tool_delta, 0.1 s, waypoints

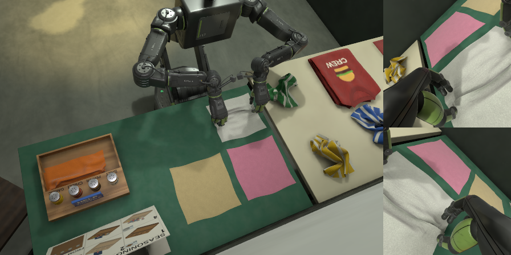R 259 1181 638, -1 100 1, 45 2 -90, 30, tips 15 24 124, 24 69 126, 7 69 125, -10 41 66, -21 39 60. L 443 1181 717, 0 100 1, -32 -1 95, 30, tips 15 -25 124, 24 -69 126, 6 -69 125, -10 -40 66, -21 -39 60. Base. Camera 1216, 10 89 44, 99 -11 0

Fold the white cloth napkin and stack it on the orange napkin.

R500502501500500499501t500500500i500499500m500500500r500500500l500500500 L501500501500500502499t500500500i500500500m500500501r500499499l500501500 B500501500
